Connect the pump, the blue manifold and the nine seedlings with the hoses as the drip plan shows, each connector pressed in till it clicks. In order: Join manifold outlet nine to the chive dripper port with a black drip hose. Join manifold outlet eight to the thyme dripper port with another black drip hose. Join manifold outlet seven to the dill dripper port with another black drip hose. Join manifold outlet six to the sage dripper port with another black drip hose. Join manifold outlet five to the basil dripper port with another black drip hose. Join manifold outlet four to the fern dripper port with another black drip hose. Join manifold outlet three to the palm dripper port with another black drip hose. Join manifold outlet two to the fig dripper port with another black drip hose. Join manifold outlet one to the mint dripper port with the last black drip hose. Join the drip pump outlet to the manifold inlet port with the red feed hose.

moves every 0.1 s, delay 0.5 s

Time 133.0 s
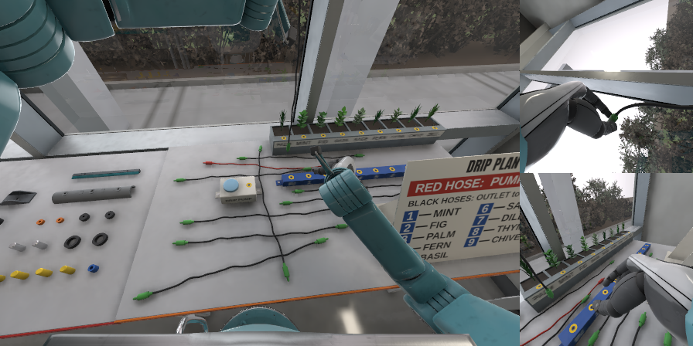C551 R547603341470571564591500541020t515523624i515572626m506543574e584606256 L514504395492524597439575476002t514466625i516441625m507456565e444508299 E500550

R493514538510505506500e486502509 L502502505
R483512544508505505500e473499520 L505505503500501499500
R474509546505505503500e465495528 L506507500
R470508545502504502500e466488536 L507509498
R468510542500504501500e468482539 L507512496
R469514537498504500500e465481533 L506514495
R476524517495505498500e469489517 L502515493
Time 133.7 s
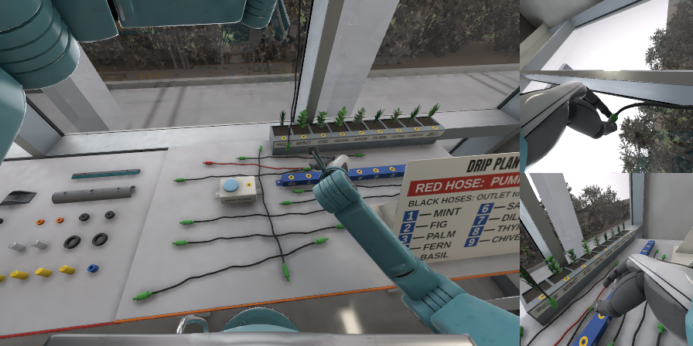C551 R546606351470561573593501537020t515523624i515572626m506543574e582606257 L515504396492524597439575476002t514466625i516441625m507456565e445508299 E500550

R487535494492505497500 L497515492500499501500
R498537478492504497500 L493512493
R505532474492503497500 L493510494
R505525486493502498500 L493511496e492499500
R501518501495502498500 L494512498
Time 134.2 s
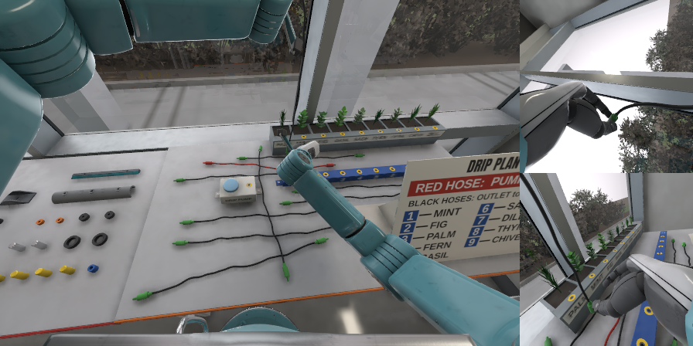C551 R532613374475558577596503529020t515523624i515572626m506543574e564599274 L518509395493524597439576477002t514466625i516441625m507456565e447511300 E500550

R499510506 L497508499t502494498
hold
hold
hold
hold
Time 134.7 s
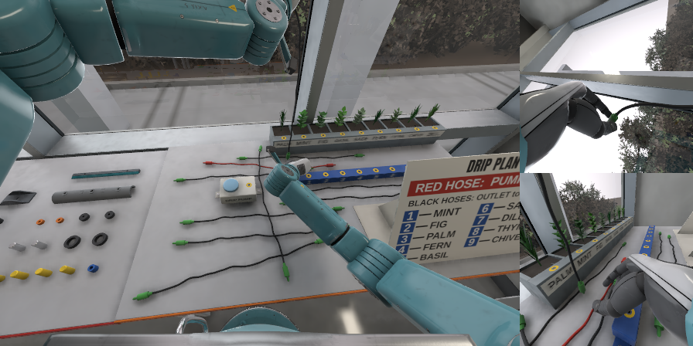C551 R530630367483569570597501523020t515523624i515572626m506543574e559602271 L515516391492524597439575476002t514466625i516441625m507456565e442512300 E500550

hold
hold
hold
hold
hold
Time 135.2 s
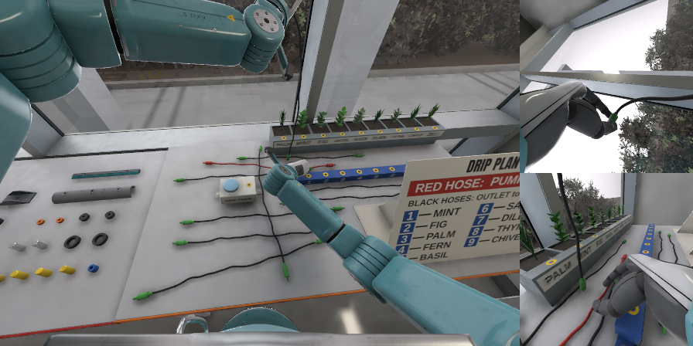C551 R530632368484571569598501522020t515523624i515572626m506543574e557601272 L514518391492524597439575476002t515466624i516441625m507456565e441512301 E500550

hold
hold
hold
hold
hold
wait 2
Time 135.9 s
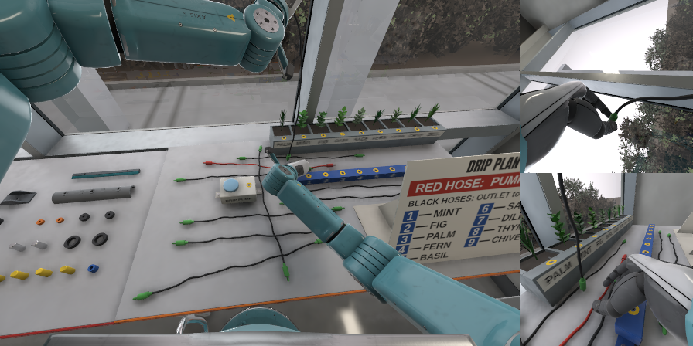C551 R530632368484571569598501522020t515523624i515572626m506543574e557601272 L515518391492524597439575476002t515466624i516441625m507456565e442512301 E500550

Lt500495499
hold
hold
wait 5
R501500508505500503500
R502499516511500505500
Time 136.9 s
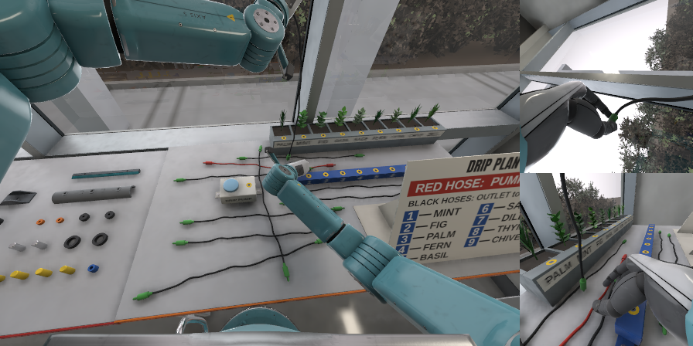C551 R530632368484571569598501522020t515523624i515572626m506543574e557601272 L515518391492524597439575476002t514466624i516441625m507456565e442512301 E500550

R502499520513500505500
R500499520511500505500
R498500519506500503500
R497500516
R498499510
R499500503
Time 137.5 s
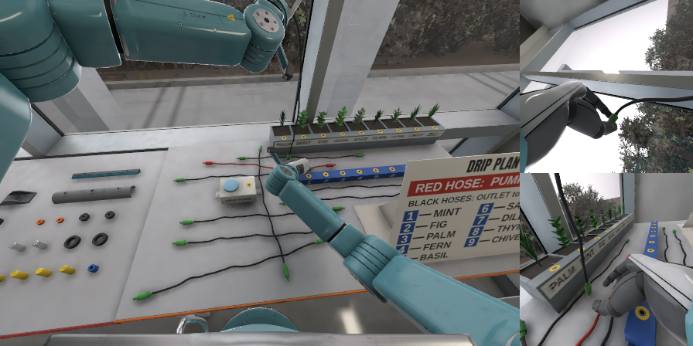C551 R531632373481563575598503522020t515523624i515572626m506543574e557601273 L515518391492524597439575476002t514466624i516441625m507456565e442512301 E500550

hold
Rt500502500i500497500
R500500500t500504500i500495500
Ri500495500
Rt500504500i500495500
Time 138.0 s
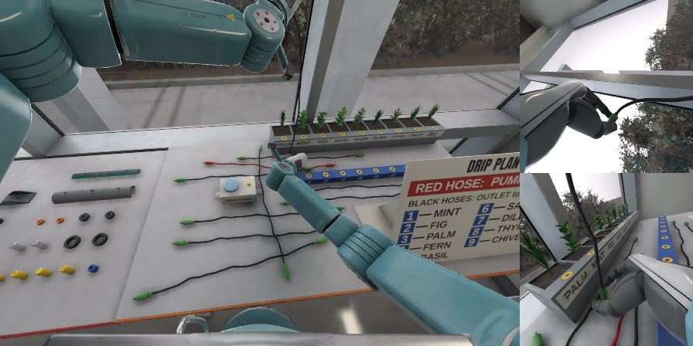C551 R530631381479557580597505522020t515523624i515572626m506543574e554597277 L515518391492524597439575476002t514466624i516441625m507456565e442512301 E500550

Rt500503500i500495500
Rt500503500i500495500
Rt500503500i501494500
Rt500504500i501494500
Ri501494500
Rt500504500i501495500
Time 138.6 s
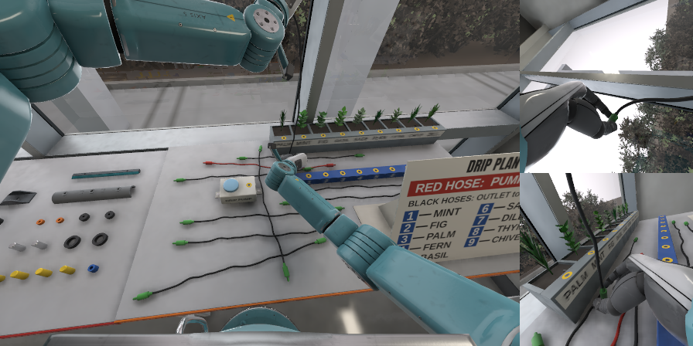C551 R530631381479557580597505522013t515527624i515567626m506543574e554597277 L515518391492524597439575476002t514466624i516441625m507456565e442512301 E500550

Rt500504500i501494499
Rt500501500i500497499
Rt500505498i500493497m500500499
Rt501509497i501490496m500500497
Rt501512496i502489496
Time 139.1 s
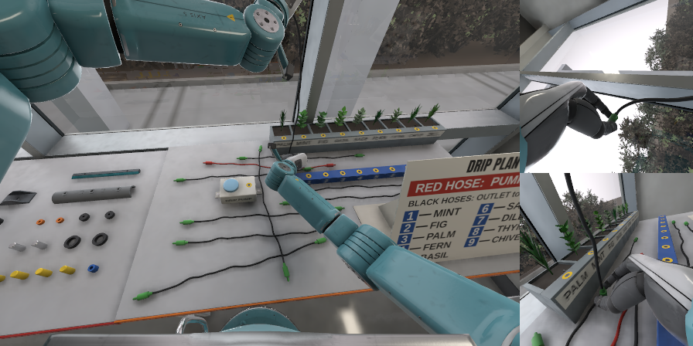C551 R530631381479557580597505522004t515532624i516559626m506543574e554597277 L515518391492524597439575476002t514466624i516441625m507456565e442512301 E500550

Ri502491497m500500497
Rt501508498i502492497m500500497
Rt499499502i499502502m500500503
Ri499502502
Rt500502501i499501501
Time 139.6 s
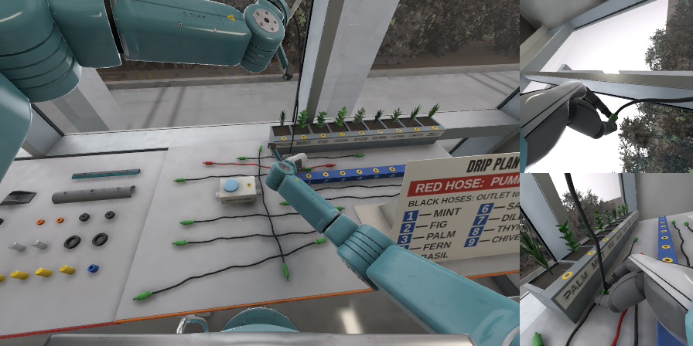C551 R530631381479557580597505522000t515536623i517552624m506543573e554597277 L515518391492524597439575476002t514466624i516441625m507456565e442512301 E500550

Rt500504500
Rt500496500i499508500
Rt500490500i498514500
R501500495t500485500i498517500
R503500486
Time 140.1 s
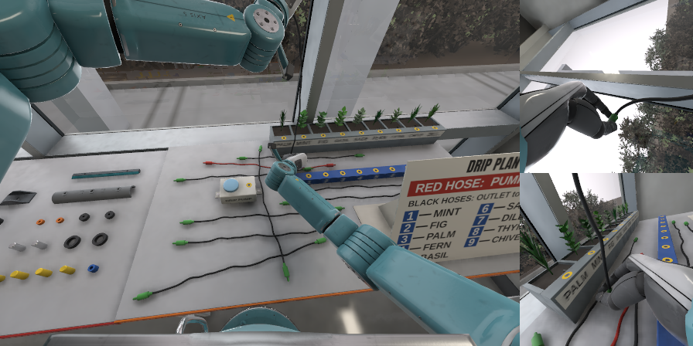C551 R530631381479557580597505522000t515537624i517551625m506543573e554597277 L515518391492524597439575476002t514466624i516441625m507456565e442512301 E500550

R505500479
R505500477
R504500483i500501500
R502500492
hold
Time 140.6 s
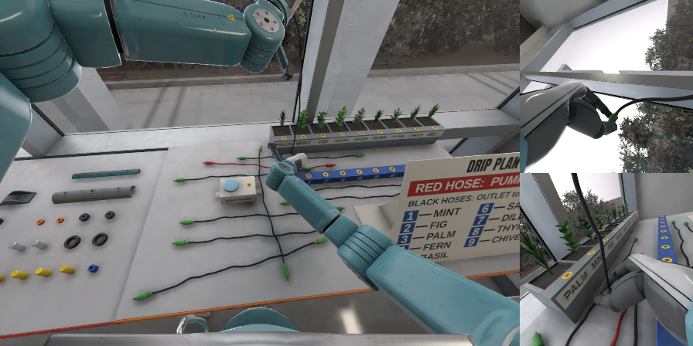C551 R530631380479557580597505522008t515530625i515563625m506544574e554598276 L515518391492524597439575476002t514466624i516441625m507456565e442512301 E500550

hold
hold
R499500500
hold
hold
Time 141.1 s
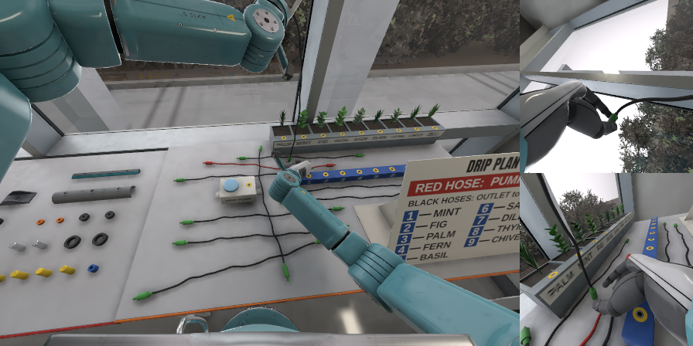C551 R532631371479557580597505522018t515524624i515570626m506544574e559603269 L515518391492524597439575476002t514466624i516441625m507456565e442512301 E500550

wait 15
R499499505495500499500
R497499510491499499500
R496499514
R496500514498500500500
R498499509
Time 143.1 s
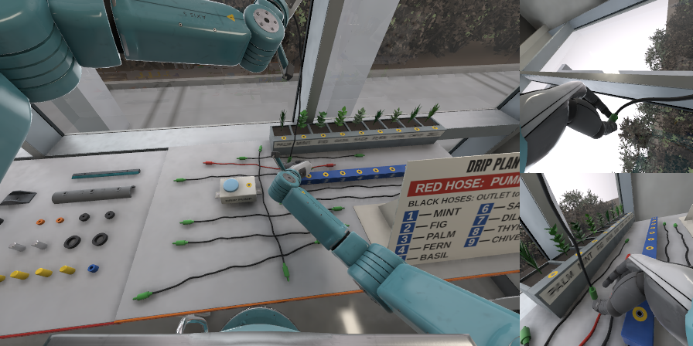C551 R532631371479557580597505522018t515524624i515570626m506544574e559603269 L515518391492524597439575476002t514466624i516441625m507456565e442512301 E500550

hold
hold
R500500500t500504500i500496500
Rt500506500i500494500
Ri500494500
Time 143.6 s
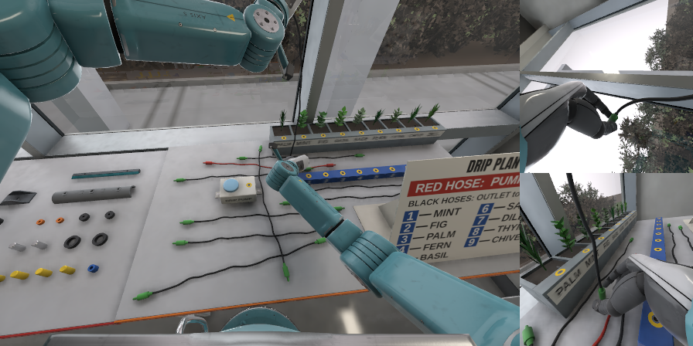C551 R530631377480563575597505522018t515524624i515570626m506544574e556600274 L514518391492524597439575476002t514466624i516441625m507456565e442512301 E500550

Rt500505500i500494500
Rt500504500i501494500
Rt500504500i501494500
Rt500505500i501494500
Rt500505500i501494500
Rt500502499i500497499
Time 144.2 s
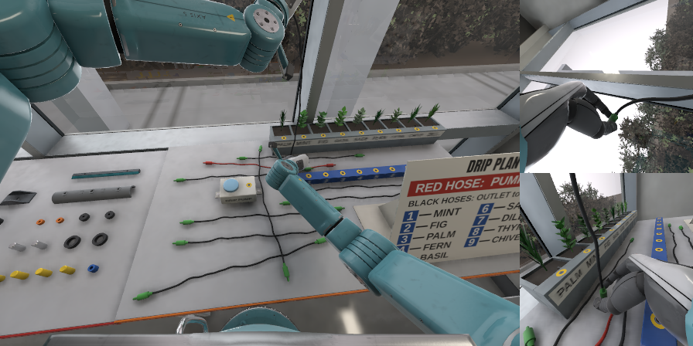C551 R530631377480563575597506522011t515528624i515565626m506543574e555599275 L515518391492524597439575476002t514466624i516441625m507456565e442512301 E500550

Rt500506498i501493497m500500499
Rt501510496i502489495m500500497
Rt501512496i502488495
Rt501509497i501491497m500500497
Rt501508497i501492497m500500497
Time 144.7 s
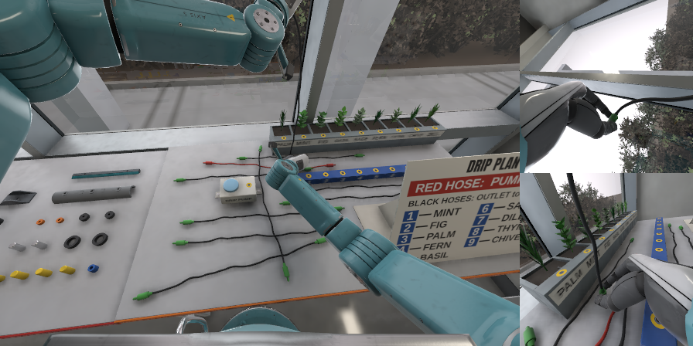C551 R530631377480563575597506522002t515533625i516558626m506543574e555599275 L515518391492524597439575476002t514466624i516441625m507456565e442512301 E500550

Rt499499502i499503503m500500503
Ri500502502
Rt500501501i500500501
Ri500499500
Rt500495500i499508500
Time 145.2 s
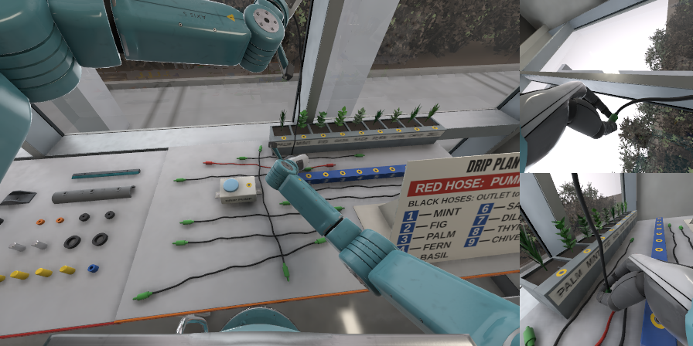C551 R530631377480563575597506522000t516539623i517550623m506544571e555599275 L515518391492524597439575476002t514466624i516441625m507456565e442512301 E500550

Rt500489500i498514500
R501500494t500486500i499517499
R503500485t500489500
R505500479
R506500477
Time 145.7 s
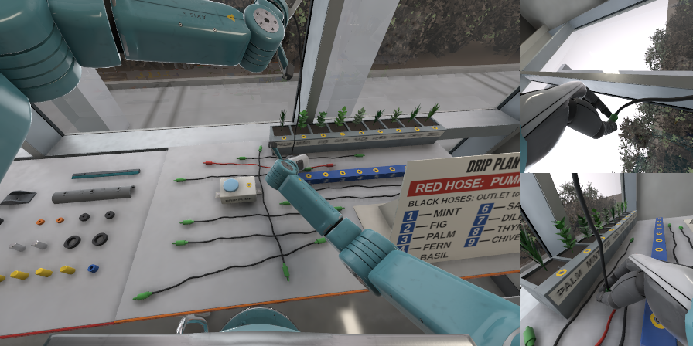C551 R530631377480563575597506522000t515539624i517552626m506544574e555599275 L515518391492524597439575476002t514466624i516441625m507456565e442512301 E500550

R504501483
hold
R500501499
R500500500
hold
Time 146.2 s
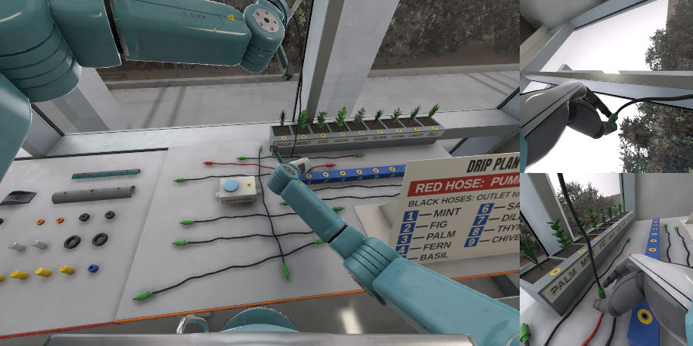C551 R531631372480563575597505522017t515525624i516569625m506544574e558602271 L515518391492524597439575476002t514466624i516441625m507456565e442512301 E500550

hold
hold
hold
hold
hold
hold
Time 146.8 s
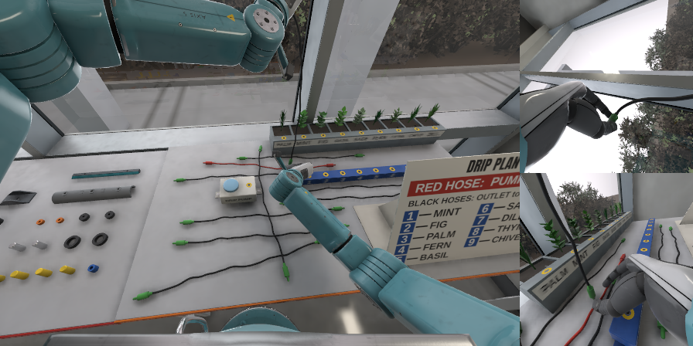C551 R532631367480563575597506522018t515524624i516570625m506544574e560604267 L514518391492524597439575476002t514466624i516441625m507456565e442512301 E500550

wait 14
R498499507496500498500
R496498515492500497500
R496499518494500498500
R497500515
R499500508
R499499503
hold
Rt500503500i499499500
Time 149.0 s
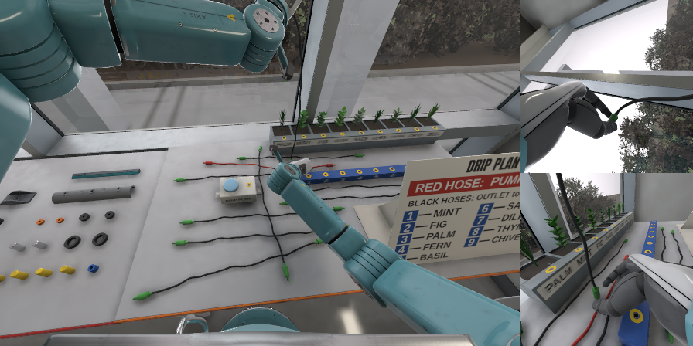C551 R531631371481568571598505522018t515524624i516570625m506544574e557602271 L515518391492524597439575476002t514466624i516441625m507456565e442512301 E500550

Rt500505500i499497500
Rt500505500
Rt500505500i500496500
Rt500504500i500496500
Rt500504500
Rt500504500i500496500
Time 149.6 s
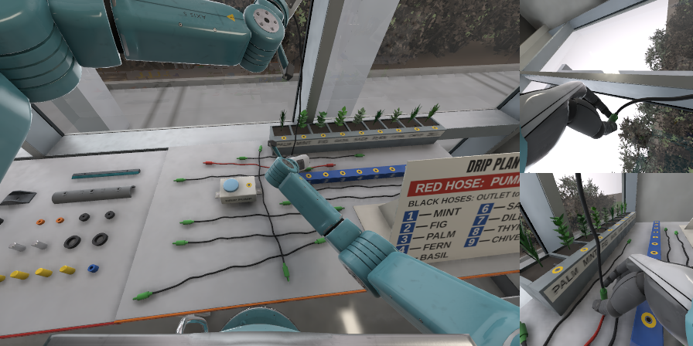C551 R531631374481569570598504522018t515524624i515570625m506544574e555599274 L515518391492524597439575476002t514466624i516441625m507456565e442512301 E500550

Rt500504500i500496500
Rt500504500
Rt500504500i501496500
Rt500504500i501496500
Rt500501500i500499500
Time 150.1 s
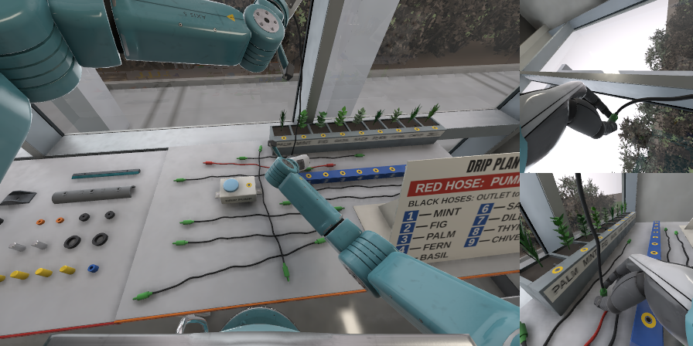C551 R531631374481569570598504522008t515531624i515565625m506544574e555599274 L515518391492524597439575476002t514466624i516441625m507456565e442512301 E500550

Rt500505498i500495498m500500499
Rt501510496i501491496m500500497
Rt501511496i502490496
Rt501511496i502490497m500500497
Rm500500497
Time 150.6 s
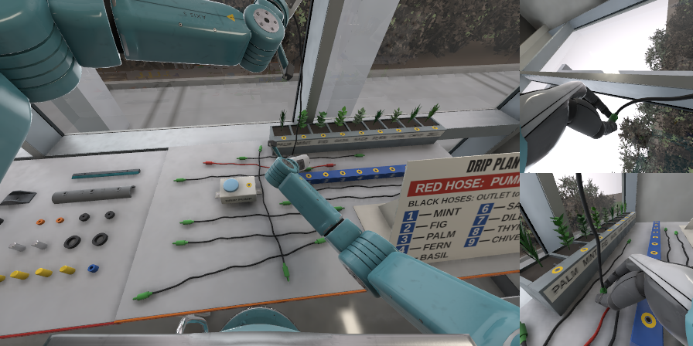C551 R531631374481569570598504522002t515536625i516561626m506544574e555599274 L515518391492524597439575476002t514466624i516441625m507456565e442512301 E500550

Rm500500497
Ri501489496m500500497
Rt501511497i501488496m500500497
Rm500500497
Rt502512496m500500497
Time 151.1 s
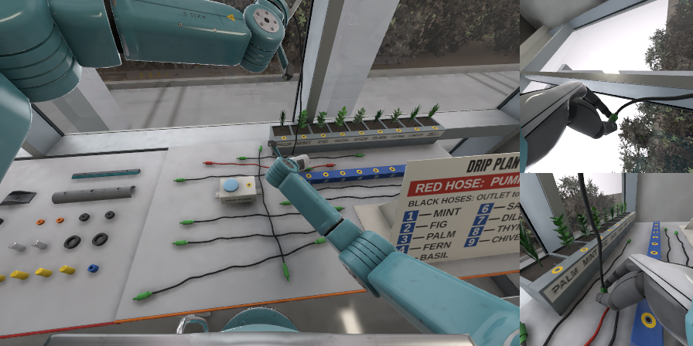C551 R531631374481569570598504522000t515537624i516560625m506544571e555599274 L515518391492524597439575476002t514466624i516441625m507456565e442512301 E500550

Ri502488496m500500497
hold
Ri502487496m500501498
Rt502513495
Ri502487495
